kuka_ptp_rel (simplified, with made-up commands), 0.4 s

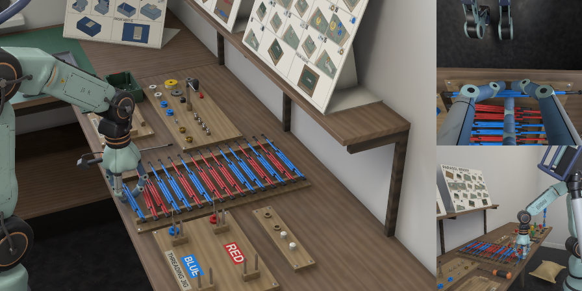R joints -28 -11 130 -9 49 -29, 291 132 22, 0 0 -100, 47 88 0, 17, tips 0 -16 145, 12 5 145, -18 10 146. Torso joints 25. Base. Camera 73 -1149 952, 29 80 -53, 93 -36 -4

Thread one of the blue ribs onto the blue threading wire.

PTP_REL {A1 -0.14, A2 -0.76, A3 -1.35, A4 0.22, A5 2.10, A6 -0.25}
GRIP(2.4)
